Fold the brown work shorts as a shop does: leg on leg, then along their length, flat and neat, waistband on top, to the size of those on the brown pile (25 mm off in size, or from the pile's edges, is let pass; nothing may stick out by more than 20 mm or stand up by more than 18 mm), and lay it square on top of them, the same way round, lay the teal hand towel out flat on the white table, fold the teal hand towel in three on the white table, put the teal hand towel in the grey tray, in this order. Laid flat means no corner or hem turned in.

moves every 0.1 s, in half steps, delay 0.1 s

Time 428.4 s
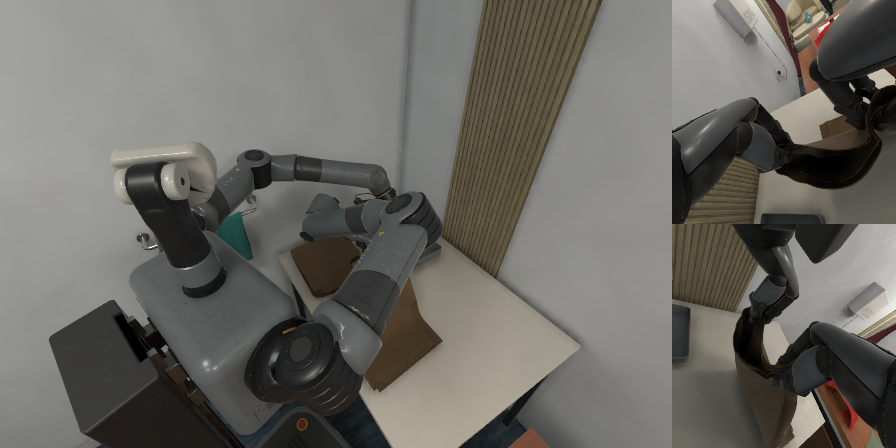C540 R513674422515599499596485478002t517533624i524551625m506552626r487548621e526592360 L539674437507600498426506567000t515465623i524451624m506451624r487453621e435606443

R501452498e500454500 L498454499e500454500
R501456498e500456500 L499456497e500456500
R500456500e499458502 L500456500e500458500
R498454499e499456502 L500454500e500456500
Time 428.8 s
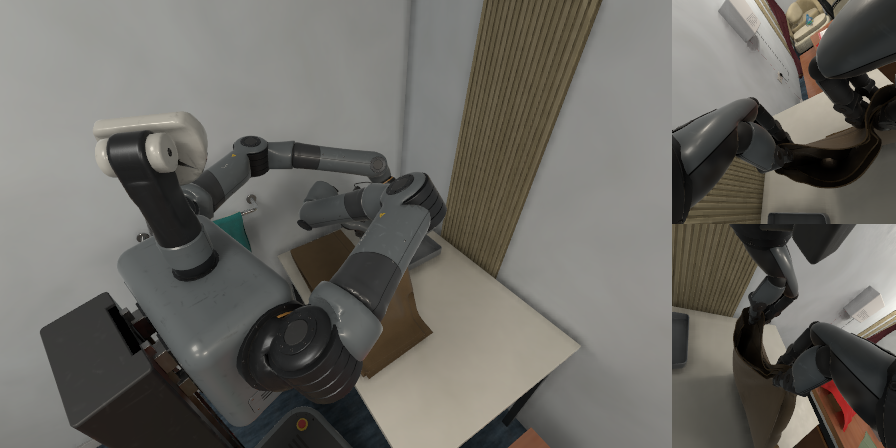C540 R513664422515599499596485478002t517533624i524551625m506552626r487548621e526582360 L539665437507600498426506567000t515465623i524451624m506451624r487453621e435597443

R498454499e499454502 L500454500e500454500
R500454500e500454500 L499454497e500454500
R500454500e500456500 L499454497e500454500
R498458499e499458502 L500460500e500458500
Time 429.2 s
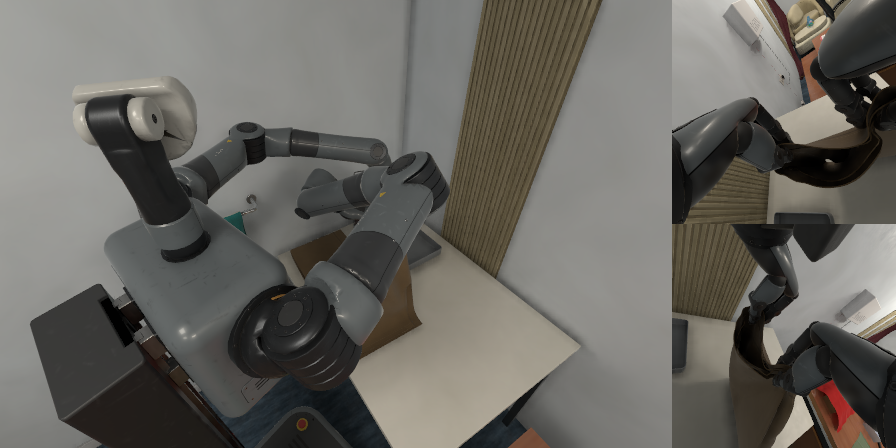C540 R513655422515599499596485478002t517533624i524551625m506552626r487548621e526572360 L539655437507600498426506567000t515465623i524451624m506451624r487453621e435587443

R498466499e498462504 L500466500e501462498
R500476500e498472504 L498476499e500470500
R501482498e500482500 L500484500e500480500
L500492500
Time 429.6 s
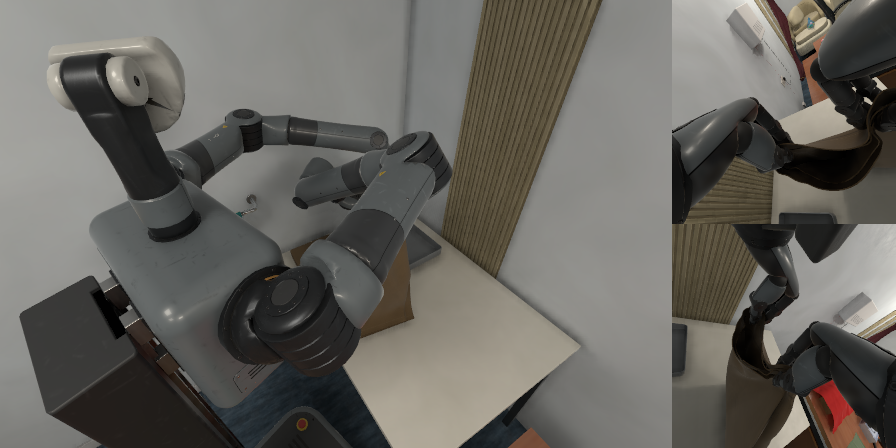C540 R513648422515599499596485478002t517533624i524551625m506552626r487548621e526566360 L539648437507600498426506567000t515465623i524451624m506451624r487453621e435580443

hold
R500496500
hold
hold
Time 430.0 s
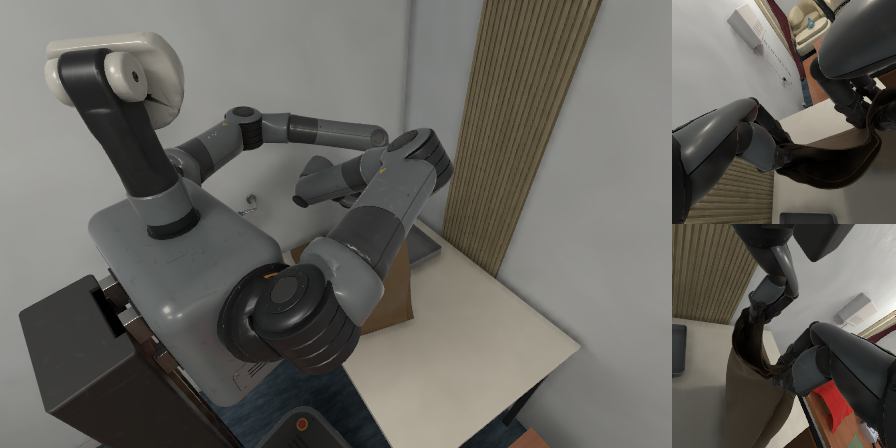C540 R513648422515599499596485478002t517533624i524551625m506552626r487548621e526566360 L539648437507600498426506567000t515465623i524451624m506451624r487453621e435580443

hold
hold
hold
hold
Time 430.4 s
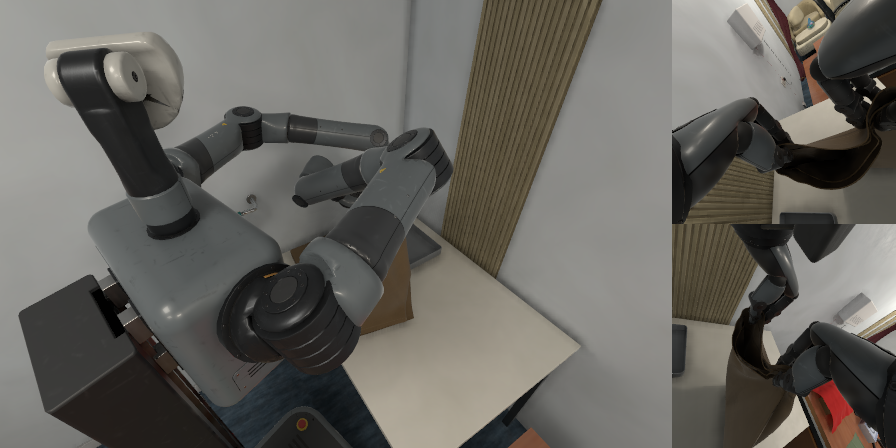C540 R513648422515599499596485478002t517533624i524551625m506552626r487548621e526566360 L539648437507600498426506567000t515465623i524451624m506451624r487453621e435580443

hold
hold
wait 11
R498494499498498499500 L497492501500498500500
R497488501499496497500 L496486503501496498500
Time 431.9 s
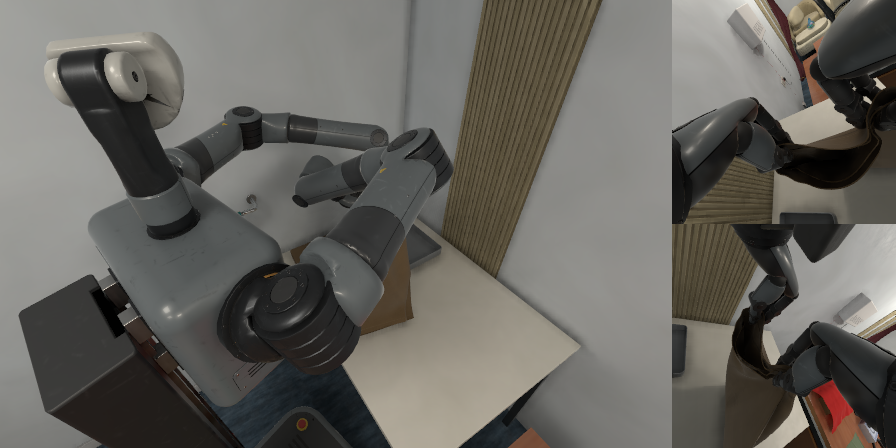C540 R513647422516599498597484479002t517533624i524551625m506552626r487548621e526566360 L539647437507600498426506567000t515465623i524451624m506451624r487453621e435580443

R496482500501494498500 L494482503501494498500
R496480500501492498500 L491480504501494498500
R496480500499492497500 L492476507501494498500
R497478501499492497500 L492474507501494498500
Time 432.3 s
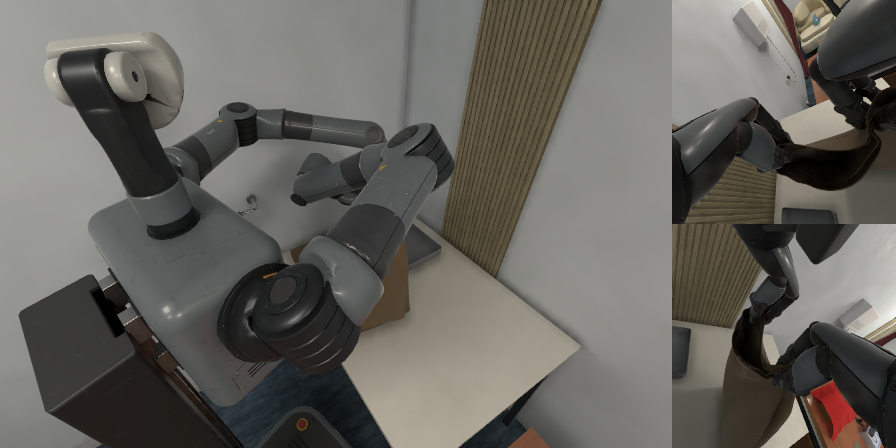C540 R513644423518598500597483484002t517533624i524551625m506552626r487548621e526563359 L538643438508600499423507564000t515465623i524451624m506451624r487453621e431577445

R497476501499492497500 L492474507501492498500
R496476500500492496500 L492476507501492498500
R496478500500492496500 L493476505501494498500
R496480500501492498500 L493476505503494499500
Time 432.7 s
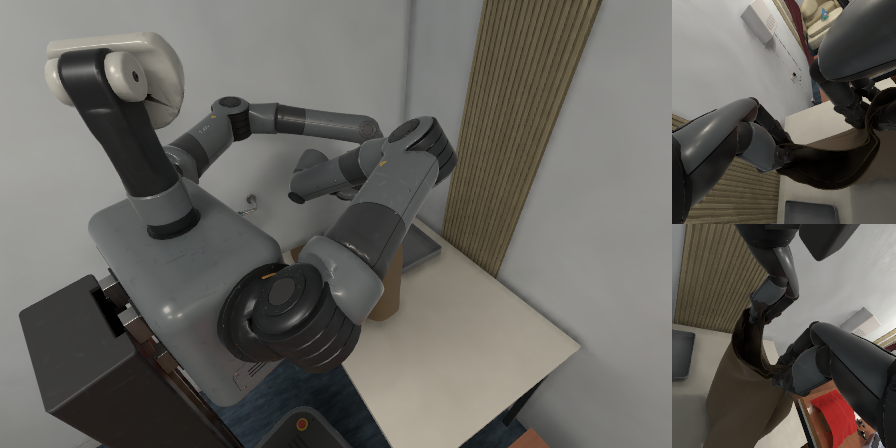C540 R512639423520598501597480490002t517533624i524551625m506552626r487548621e526560358 L536638440510600501420508560000t515465623i524451624m506451624r487453621e427573446

R497484501501494498500 L495480504502494501500e489476499
R498486499501496498500 L496486503500496500500
L499492502
hold
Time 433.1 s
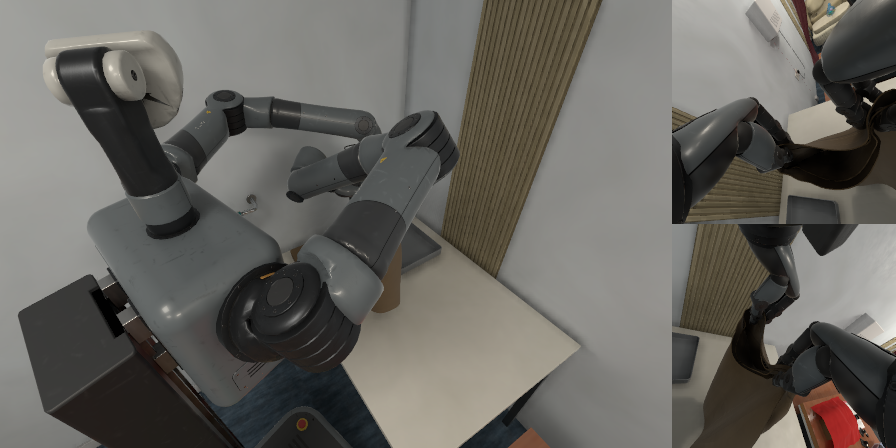C540 R512636423521598502598479493002t517534624i524551625m506552626r487548621e526558358 L535635441510600501418507557000t515465623i524451624m506451624r487453621e426570446

R500498500 L500498500
L498498499
hold
hold
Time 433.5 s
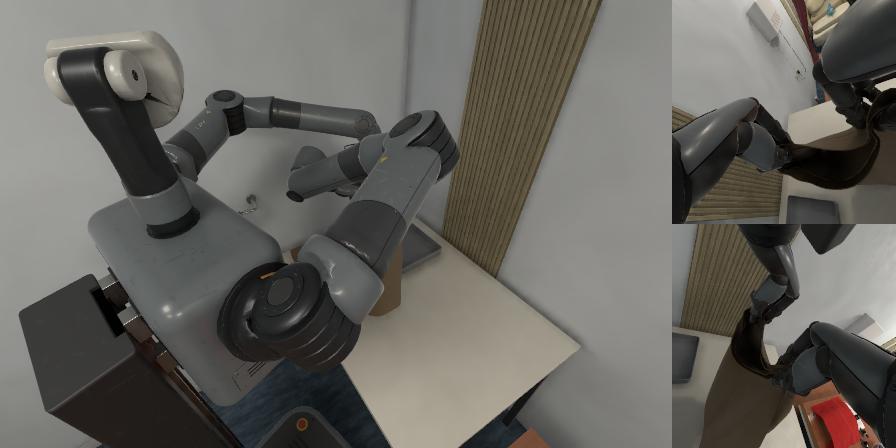C540 R512636423521598502598479493002t517534624i524551625m506552626r487548621e526558357 L535635441510600501418507557000t515465623i524451624m506451624r487453621e426570446

hold
hold
hold
hold
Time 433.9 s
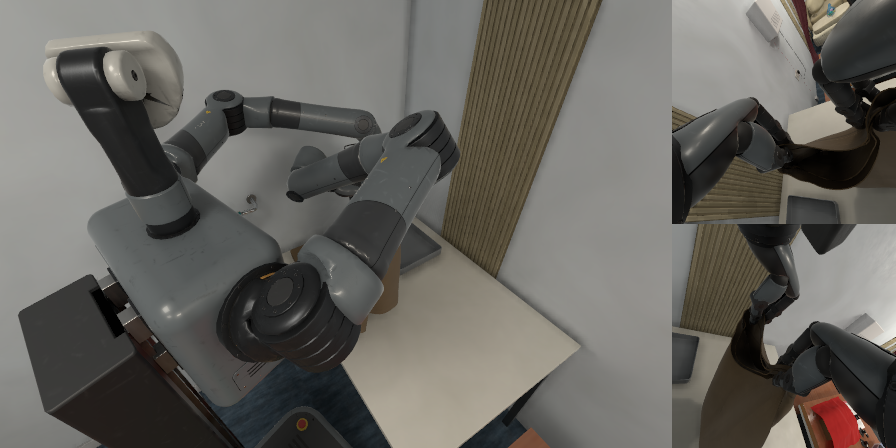C540 R512636423521598502598479493002t517534624i524551625m506552626r487548621e526558357 L535635441510600501418507557000t515465623i524451624m506451624r487453621e426570446

hold
hold
hold
hold
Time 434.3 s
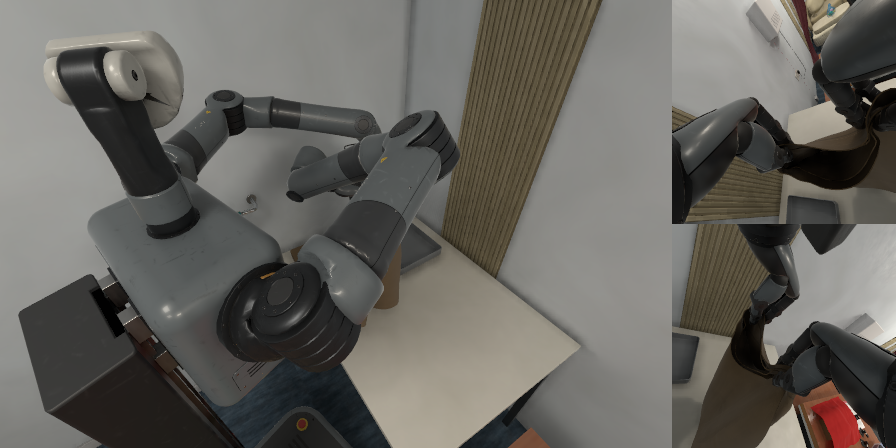C540 R512636423521598502598479493002t517534624i524551625m506552626r487548621e526558357 L535635441510600501418507557000t515465623i524451624m506451624r487453621e426570446

hold
hold
hold
hold
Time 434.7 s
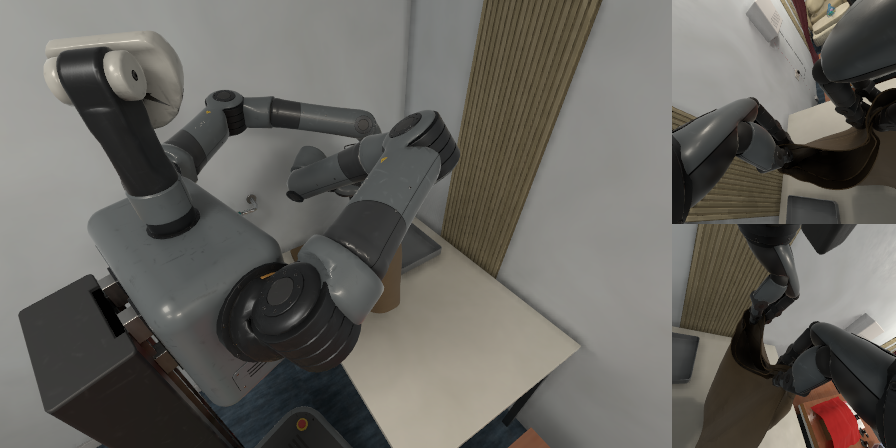C540 R512636423521598502598479493002t517534624i524551625m506552626r487548621e526558357 L535635441510600501418507557000t515465623i524451624m506451624r487453621e426570446

hold
hold
hold
hold
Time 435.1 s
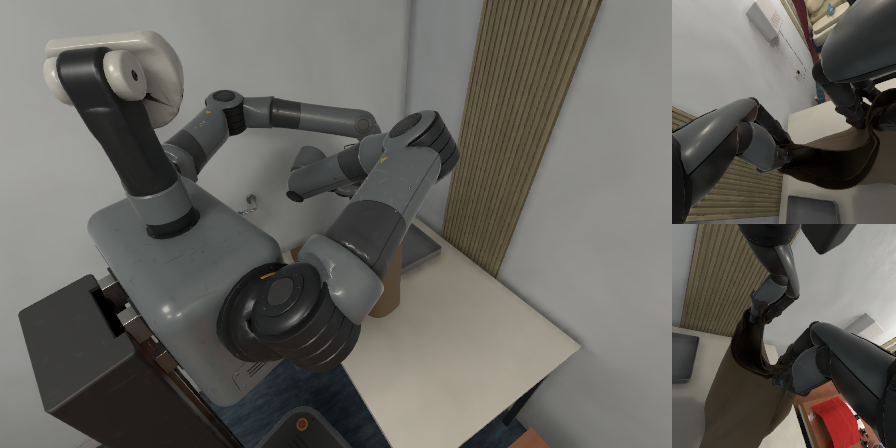C540 R512636423521598502598479493002t517534624i524551625m506552626r487548621e526558357 L535635441510600501418507557000t515465623i524451624m506451624r487453621e426570446

hold
hold
hold
hold
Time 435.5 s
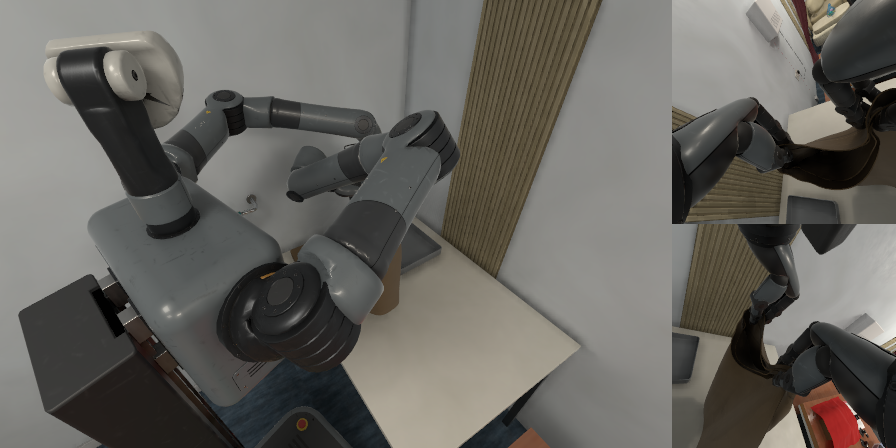C540 R512636423521598502598479493002t517534624i524551625m506552626r487548621e526558357 L535635441510600501418507557000t515465623i524451624m506451624r487453621e426570446

hold
hold
hold
hold
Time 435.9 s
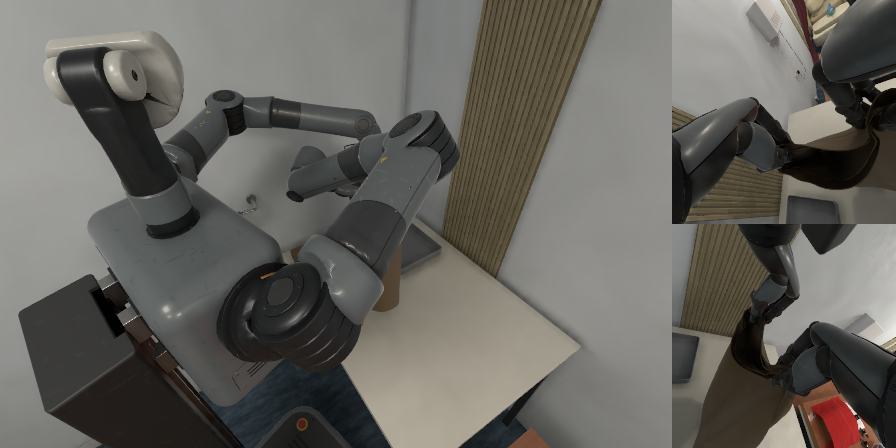C540 R512636423521598502598479493002t517534624i524551625m506552626r487548621e526558357 L535635441510600501418507557000t515465623i524451624m506451624r487453621e426570446

hold
hold
hold
hold
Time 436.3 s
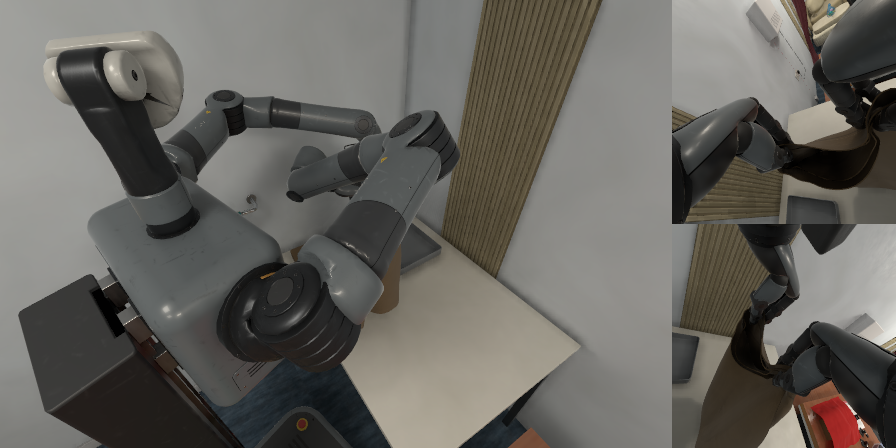C540 R512636423521598502598479493002t517534624i524551625m506552626r487548621e526558357 L535635441510600501418507557000t515465623i524451624m506451624r487453621e426570446

hold
hold
hold
hold
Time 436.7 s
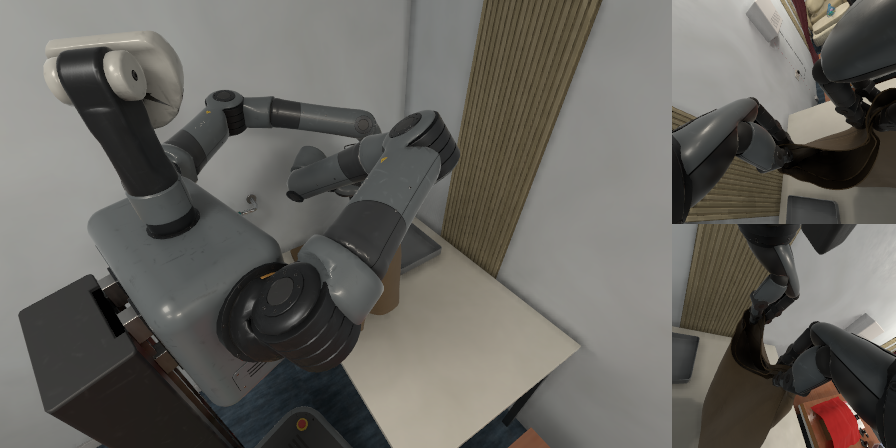C540 R512636423521598502598479493002t517534624i524551625m506552626r487548621e526558357 L535635441510600501418507557000t515465623i524451624m506451624r487453621e426570446

hold
hold
hold
hold
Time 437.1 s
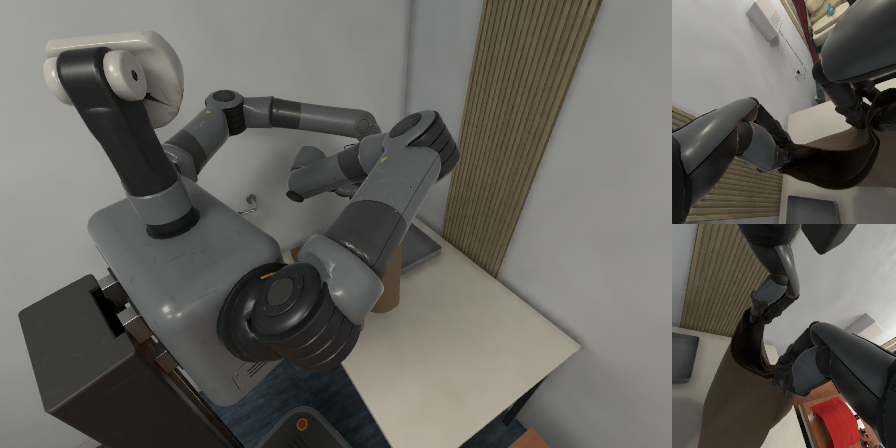C540 R512636423521598502598479493002t517534624i524551625m506552626r487548621e526558357 L535635441510600501418507557000t515465623i524451624m506451624r487453621e426570446

hold
hold
hold
hold
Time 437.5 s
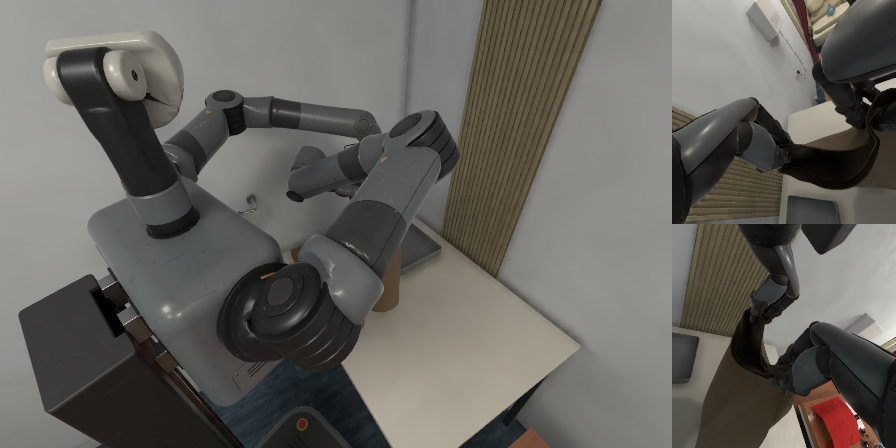C540 R512636423521598502598479493002t517534624i524551625m506552626r487548621e526558357 L535635441510600501418507557000t515465623i524451624m506451624r487453621e426570446

hold
hold
hold
hold
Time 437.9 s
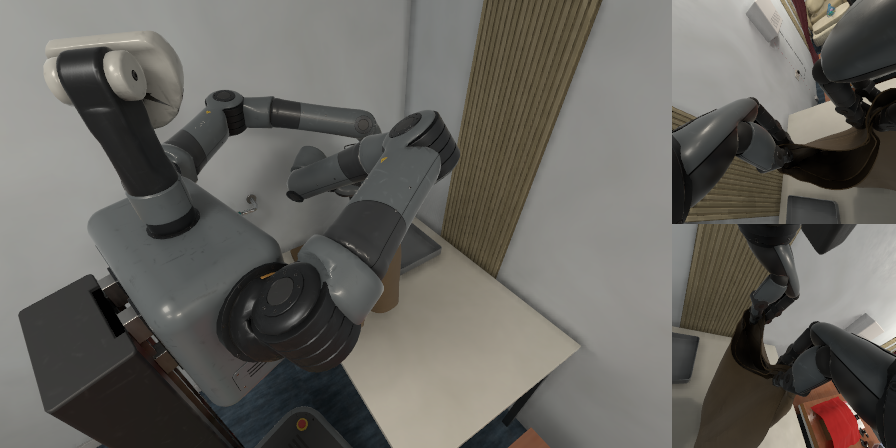C540 R512636423521598502598479493002t517534624i524551625m506552626r487548621e526558357 L535635441510600501418507557000t515465623i524451624m506451624r487453621e426570446

hold
hold
hold
R497494501498500499500 L497500501500498500500
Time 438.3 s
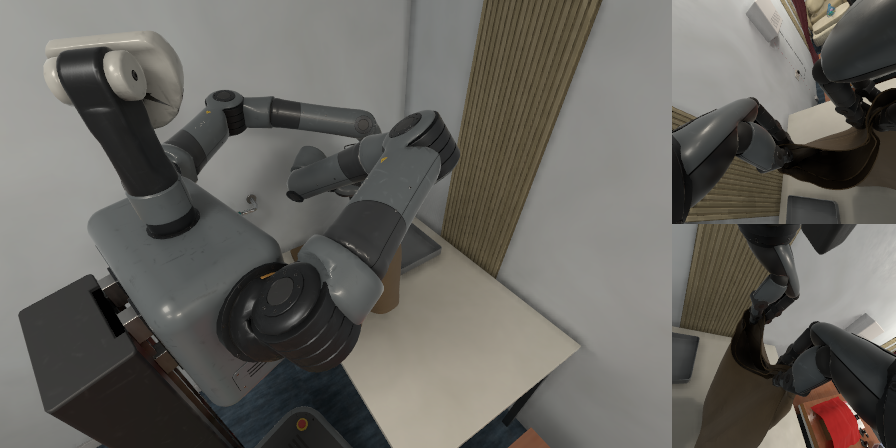C540 R512636423521598502598479493002t517534624i524551625m506552626r487548621e526558357 L535635441510600501418507557000t515465623i524451624m506451624r487453621e426570446

R497490501498502499500 L494500503500496500500
R495484502499504497500e486484504 L491500504500496500500
R495482502499506497500e478476506 L491502504500494500500
R494482503499506497500e478478506 L490502506500494500500
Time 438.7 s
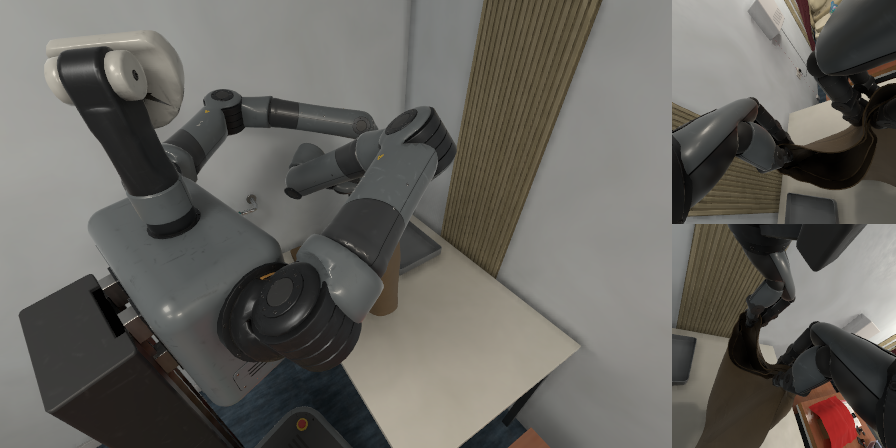C540 R511634423523597501597477490002t517534624i524551625m506552626r487548621e524556358 L534635442510600501416507554000t515465623i524451624m506451624r487453621e424570446

R494482503499506497500e479480505 L490502506500494500500
R497484501e483480502 L493502505
R497486501501504498500e483482502 L494500503500496500500
L497500501
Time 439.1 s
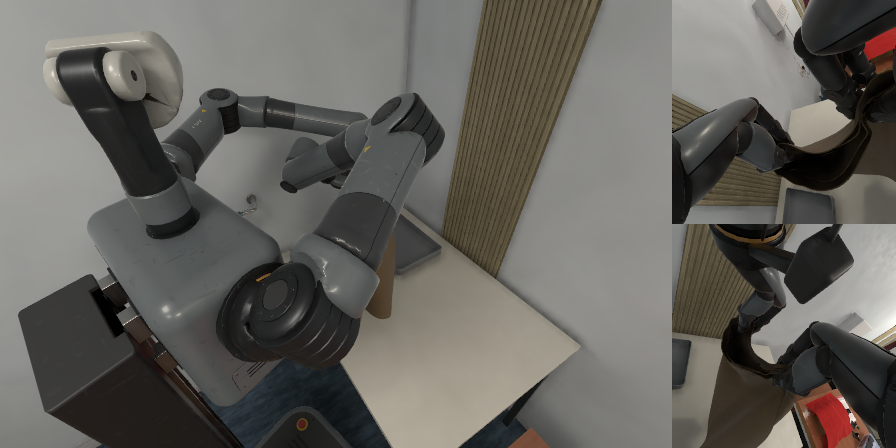C540 R510631424524597500596476487002t517534624i524551625m506552626r487548621e520552359 L532636443510600502414507551000t515465623i524451624m506451624r487453621e422569447

R498496499
hold
hold
hold
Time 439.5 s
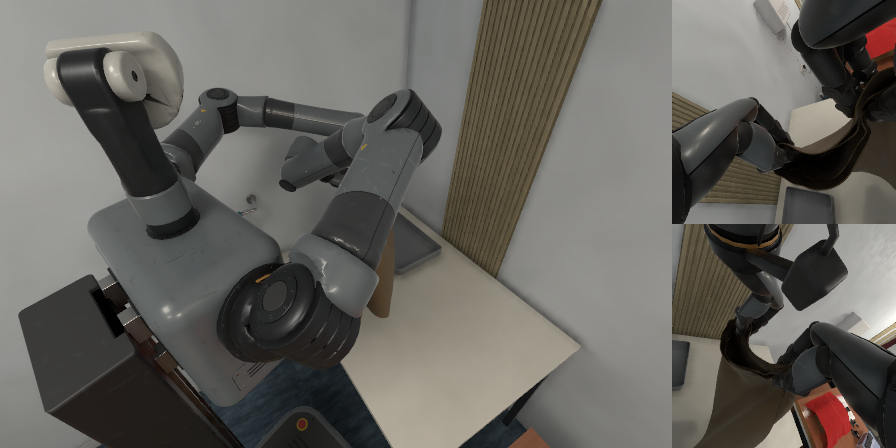C540 R510630424524597500596476486002t517534624i524551625m506552626r487548621e519551359 L532636443510600502414507551000t515465623i524451624m506451624r487453621e422569447

hold
L499498497
hold
hold
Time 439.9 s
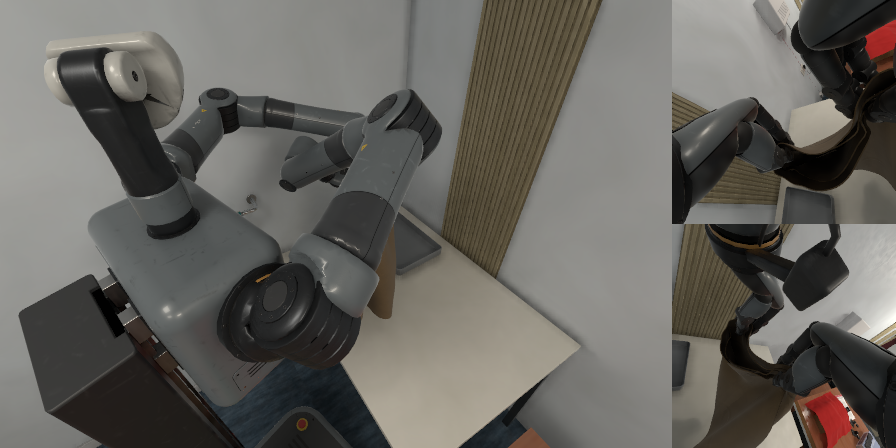C540 R510630424524597500596476486002t517534624i524551625m506552626r487548621e519551359 L532636443510600502414507551000t515465623i524451624m506451624r487453621e422569447

hold
hold
hold
hold
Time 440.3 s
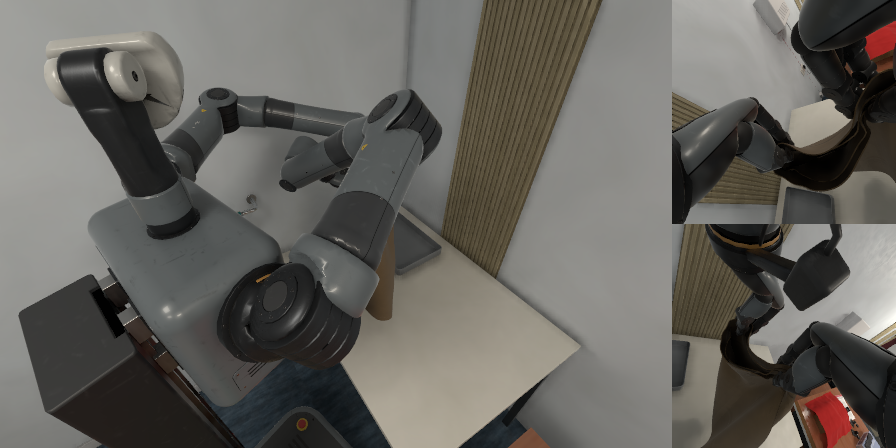C540 R510630424524597500596476486002t517534624i524551625m506552626r487548621e519551359 L532636443510600502414507551000t515465623i524451624m506451624r487453621e422569447

hold
hold
hold
hold
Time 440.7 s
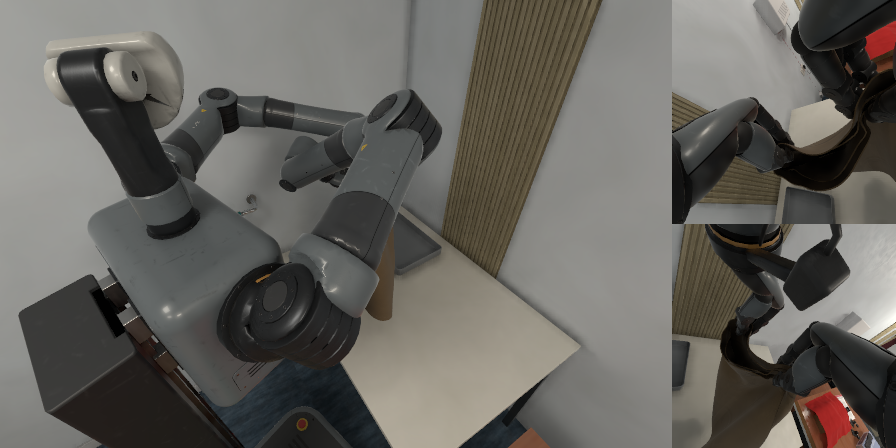C540 R510630424524597500596476486002t517534624i524551625m506552626r487548621e519551359 L532636443510600502414507551000t515465623i524451624m506451624r487453621e422569447

hold
hold
hold
hold
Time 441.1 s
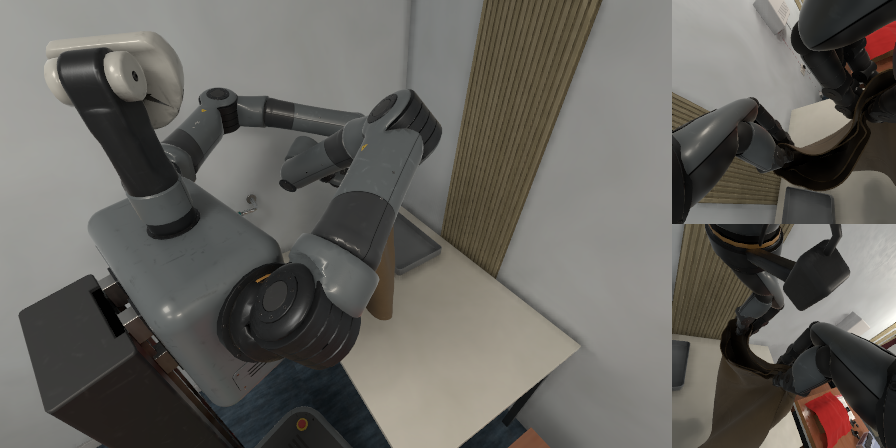C540 R510630424524597500596476486002t517534624i524551625m506552626r487548621e519551359 L532636443510600502414507551000t515465623i524451624m506451624r487453621e422569447

hold
hold
R500500500500498500500 L500494500503500499500
R498504499503496499500 L499490502
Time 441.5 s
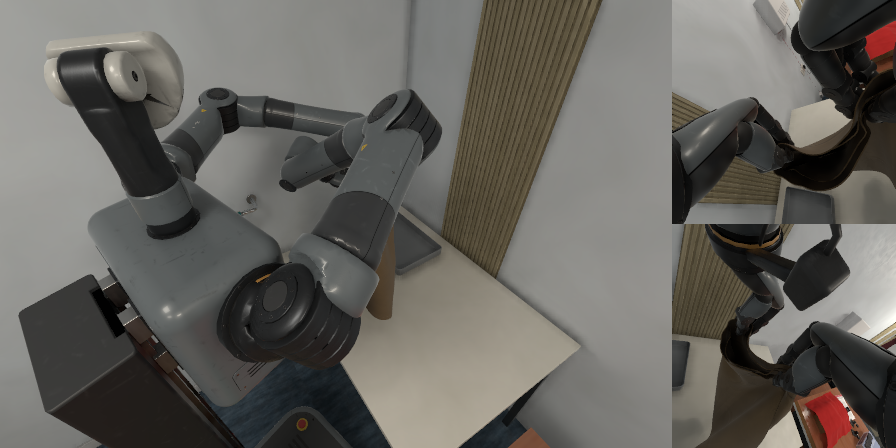C540 R510631424524597500596476487002t517534624i524551625m506552626r487548621e519551359 L532635443510599502414507551000t515465623i524451624m506451624r487453621e422569447

R499506497 L499486502503498499500
R498508499503496499500 L499484502
R496508498504496500500 L498482504501498498500
R496510498504496500500 L497482505501498498500
